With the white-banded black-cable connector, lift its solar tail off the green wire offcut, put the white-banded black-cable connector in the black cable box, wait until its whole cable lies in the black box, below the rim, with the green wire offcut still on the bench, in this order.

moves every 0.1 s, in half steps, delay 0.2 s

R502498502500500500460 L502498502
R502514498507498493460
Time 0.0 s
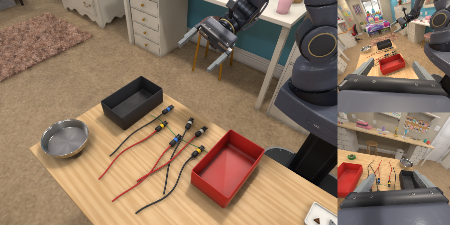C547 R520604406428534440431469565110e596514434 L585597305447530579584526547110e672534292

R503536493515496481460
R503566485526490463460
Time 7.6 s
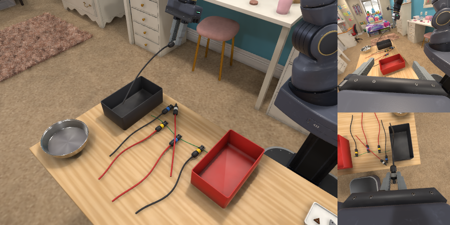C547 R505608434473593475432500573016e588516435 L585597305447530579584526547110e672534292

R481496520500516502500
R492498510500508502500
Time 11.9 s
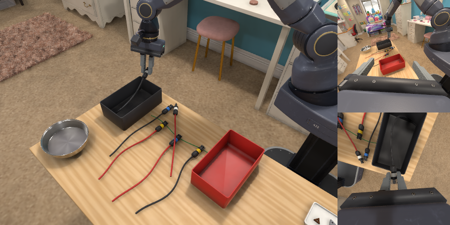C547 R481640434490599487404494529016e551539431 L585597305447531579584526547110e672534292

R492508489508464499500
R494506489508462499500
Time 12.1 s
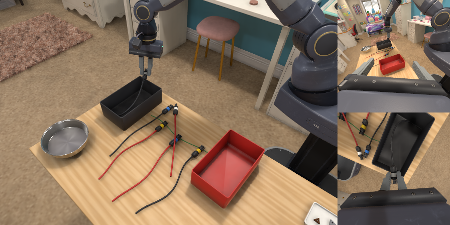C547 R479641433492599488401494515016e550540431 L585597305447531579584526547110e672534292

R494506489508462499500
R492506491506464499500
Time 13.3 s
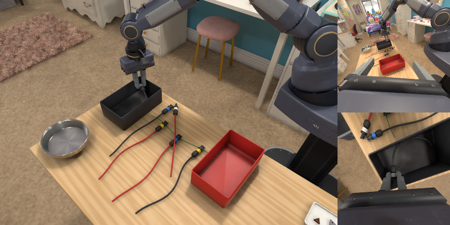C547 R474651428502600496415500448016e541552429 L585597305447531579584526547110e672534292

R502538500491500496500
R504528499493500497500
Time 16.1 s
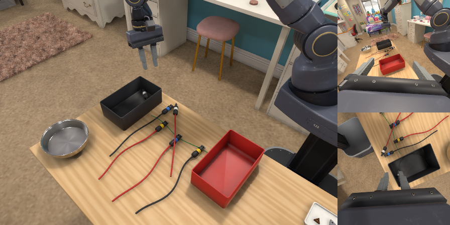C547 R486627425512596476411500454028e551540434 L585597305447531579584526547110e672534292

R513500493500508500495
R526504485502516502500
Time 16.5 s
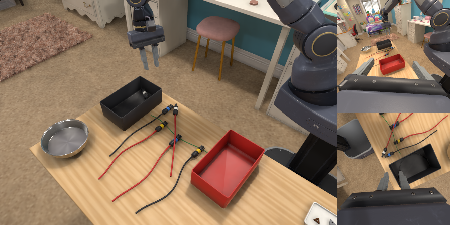C547 R487627425512596476409500458028e552539434 L585597305447531579584526547110e672534292

R568514459504546501500
R571518454504550501500
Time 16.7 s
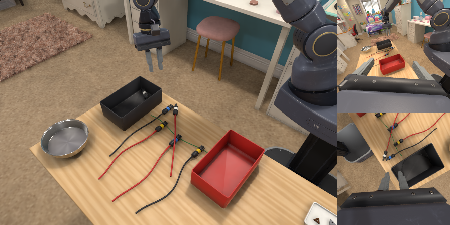C547 R492628422509597476405501468023e555536434 L585597305447531579584526547110e672534292

R563530456504544501500
R553542459504538501500
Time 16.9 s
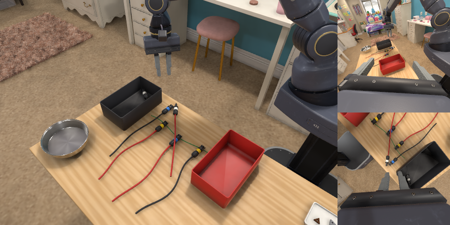C547 R499630417504597477401500484023e561530432 L585597305447530579584526547110e672534292

R531554472504522501500e493504495
R514560479502510500500
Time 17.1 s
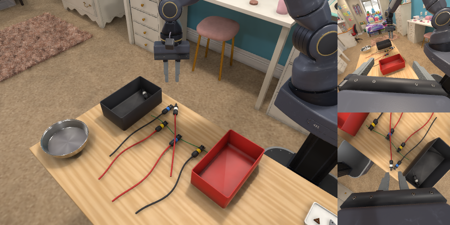C547 R506634413500598478400500500023e565527431 L586597305447530579584526547110e672534292

R504548489
R501528494
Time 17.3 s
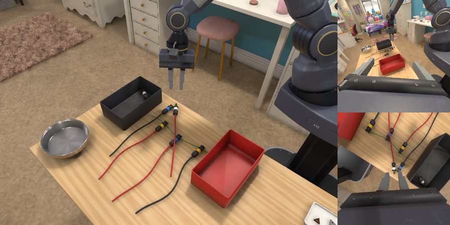C547 R508640410498598480400500507023e565527430 L586597305447530579584526547110e672534292

R502510498
hold
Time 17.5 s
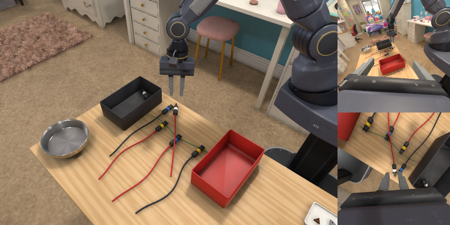C547 R508645409499598479400500508023e562529430 L585597305447531579584526547110e672534292

hold
R501514496
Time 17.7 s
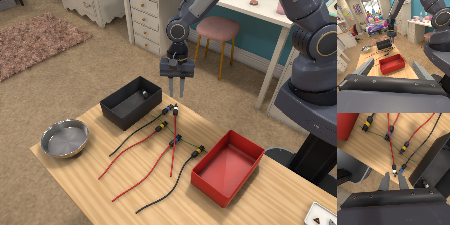C547 R508646408499598479400500508023e561530430 L585597305447531579584526547110e672534292

R500534492
R502554487
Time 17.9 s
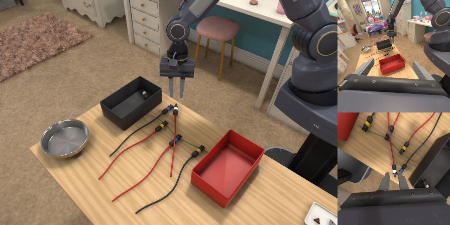C547 R508646408498598479400500508023e560530430 L585597305447530579584526547110e672534292

R499562486
R499556486
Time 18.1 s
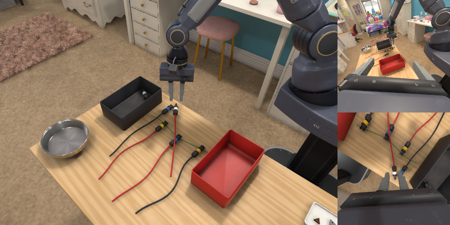C547 R508651407499598479400500508023e558532429 L585597305447531579584526547110e672534292

R500544490
R501530494
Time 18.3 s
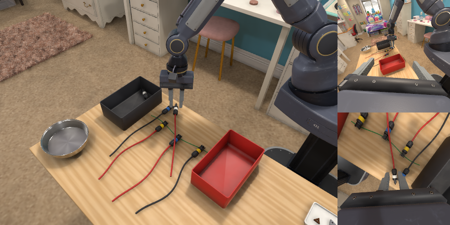C547 R508658406499598479400500508023e554535428 L585597305447531579584526547110e672534292

R503520495
R502508498
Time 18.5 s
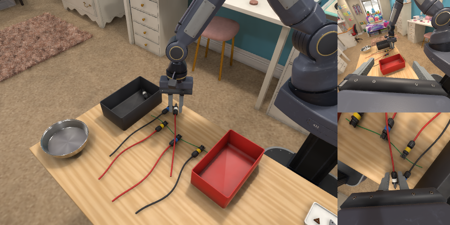C547 R508662405499598479400500508023e551538427 L585597305447531579584526547110e672534292

hold
hold
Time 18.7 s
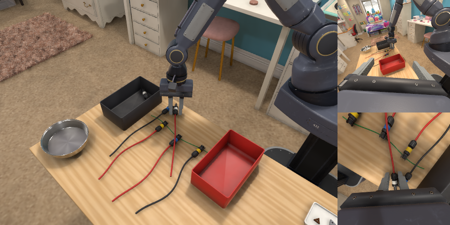C547 R508664404499598479400500508023e549540427 L585597305447531579584526547110e672534292

R502498502500498502496
hold
hold
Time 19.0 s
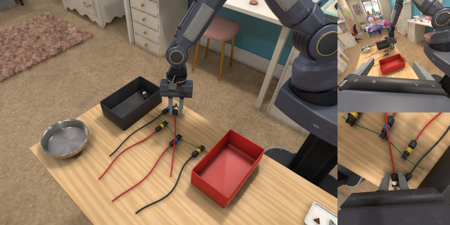C547 R508664404498598479400500508023e549540427 L585597305447531579584526547110e672534292

hold
hold
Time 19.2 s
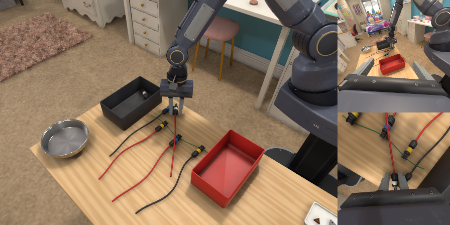C547 R508664404498598479400499507023e549540427 L585597305447530579584526547110e672534292

R502498500500502500496
hold
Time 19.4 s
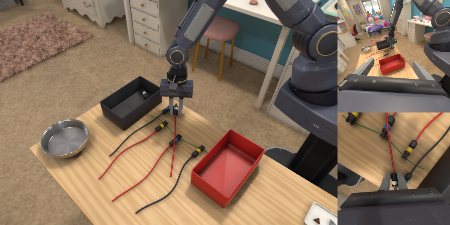C547 R508664404498598480400499507019e549540427 L585597305447531579584526547110e672534292

R502498500500500500496
hold
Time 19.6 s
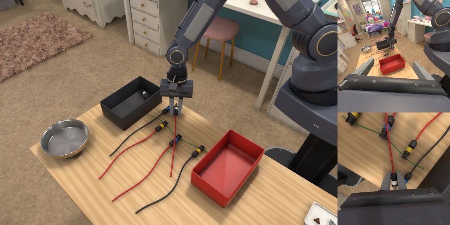C547 R508664404498598480400500508017e549540427 L585597305447531579584526547110e672534292

hold
hold
hold
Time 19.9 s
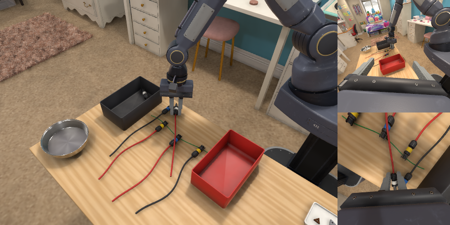C547 R508664404498598480400500507016e549540427 L585597305447531579584526547110e672534292

R504482497498500500492
R505462495
R506444489496500501500
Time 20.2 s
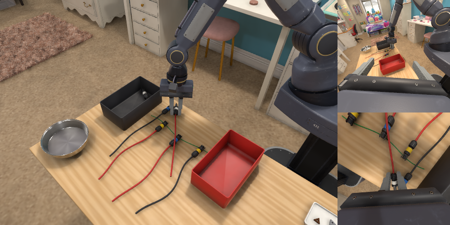C547 R508664404498598479400500507016e549540427 L585597305447531579584526547110e672534292

R505432485494500501500
R502414479490500500500
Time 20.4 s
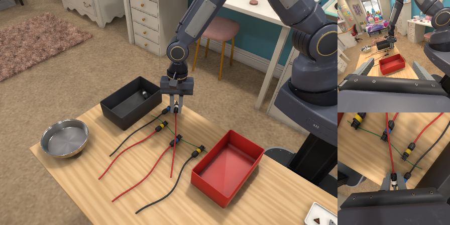C547 R508659403498598479400499507016e551538427 L585597305447531579584526547110e672534292

R499400476488500500500
R498394470486502501500
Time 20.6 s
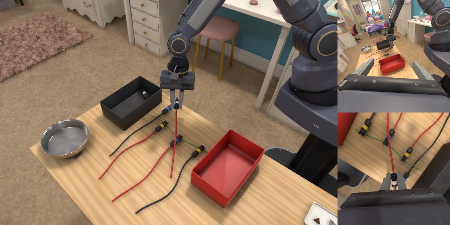C547 R508652402497597476400499507016e555534427 L585597305447530579584526547110e672534292

R500400467486506501500
R505426462491518504500
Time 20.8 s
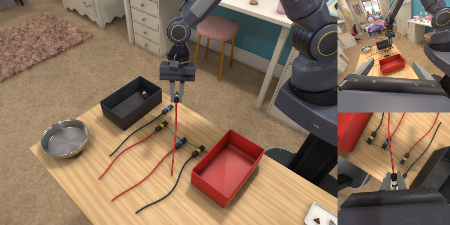C547 R508641399497596472400499508016e561529429 L585597305447530579584526547110e672534292

R509456460495530505500
R513482459499536504500
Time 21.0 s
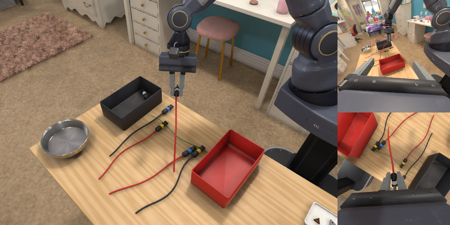C547 R508631395496594467401499511016e567525429 L585597305447530579584526547110e672534292

R511492463501538506500
R512496465503538506500
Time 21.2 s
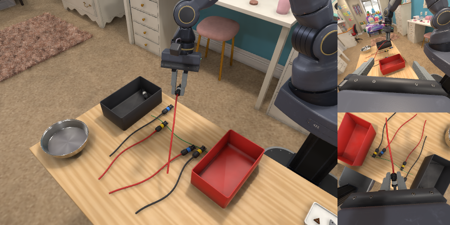C547 R509628391490594467403498523016e571522429 L585597305447530579584526547110e672534292

R512496467503538506500
R512498467503538506500
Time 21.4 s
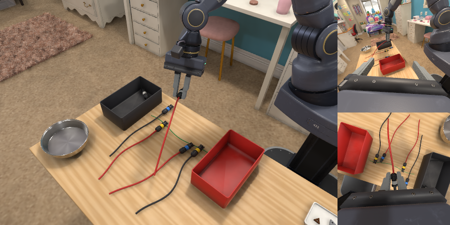C547 R510628387484594470407496536016e573521428 L585597305447530579584526547110e672534292

R514502465503538506500
R518512468503536504500
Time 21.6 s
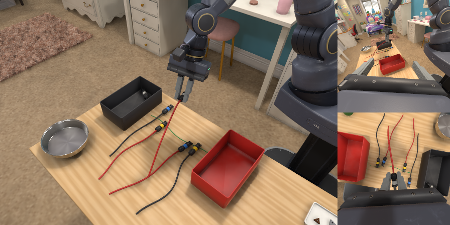C547 R511628383479594473413494548016e575520426 L585597305447530579584526547110e672534292

R522528476505532503500
R524554489508522500500
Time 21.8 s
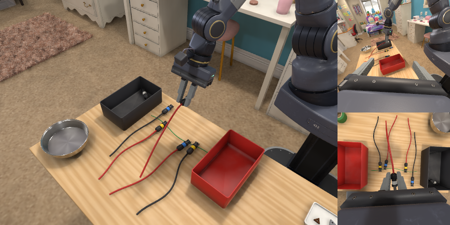C547 R512628380473594478420492560016e576519423 L585597305447530579584526547110e672534292

R527576501510512498500
R528586509509504496500e468524415
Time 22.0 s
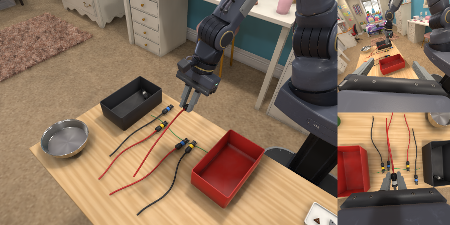C547 R515632377471594483427490568016e576519419 L586597305447530579584526547110e672534292

R529586511509502494500e467530411
R527576511509500494500e467534425
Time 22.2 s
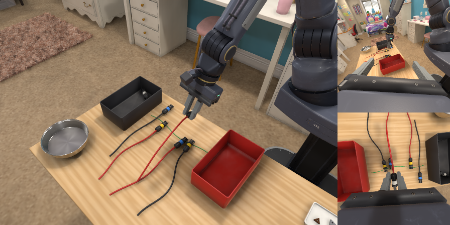C547 R517641378471595487429488569016e573520412 L585597305447531579584526547110e672534292

R524566510507500497500e467536441
R522556508504500497500e472532459
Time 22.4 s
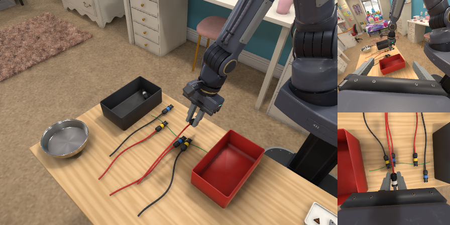C547 R520650379474596491429487569016e570523402 L585597305447530579584526547110e672534292

R519546505502500498500e474530468
R513534504
